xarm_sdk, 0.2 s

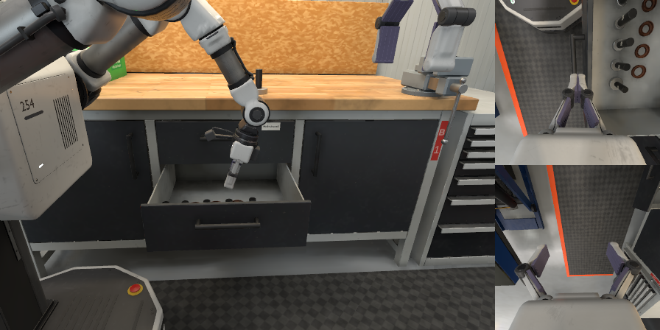R 685 -249 600, 0 0 -100, 0 100 0, 96. L 487 154 249, -31 2 -95, 7 100 0, 0. Camera 476 -590 627, 7 91 -40, 100 -7 2
right.set_servo_cartesian([685.1, -249.1, 600.1, -179.9, -0.2, 179.9])
right.set_gripper_position(850)
left.set_servo_cartesian([486.6, 154.4, 249.3, -179.8, -17.9, 175.8])
left.set_gripper_position(0)

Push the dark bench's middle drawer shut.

right.set_servo_cartesian([685.2, -249.4, 599.9, -179.9, -0.3, 179.9])
left.set_servo_cartesian([478.2, 124.5, 200.1, -180.1, -21.1, 178.9])
